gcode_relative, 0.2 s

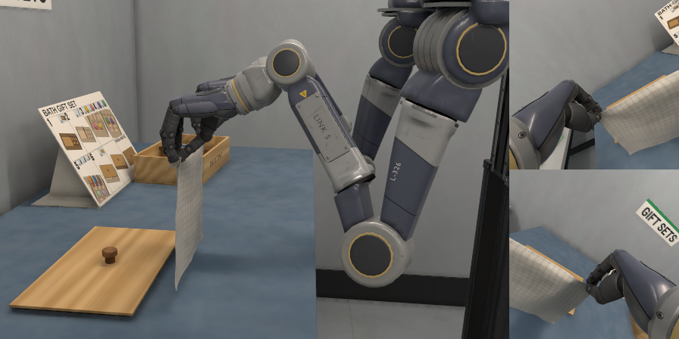R 499 -109 273, 39 6 -92, 92 2 39, 0, tips 16 33 123, 21 46 124, 6 48 126, -13 47 122, -28 49 109. L 495 109 273, 39 -4 -92, -92 -2 -39, 0, tips 15 -38 123, 22 -48 125, 6 -46 125, -13 -47 122, -27 -49 109. Base. Camera 286 958 475, 9 -96 -26, -100 -10 2

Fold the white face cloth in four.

T1 G91 G1 X5.2 Y-0.5 Z-11.7 A0.1 B0.3 C0.0 S0.0
T2 G91 G1 X4.9 Y-0.4 Z-11.6 A0.1 B0.3 C0.0 S0.0
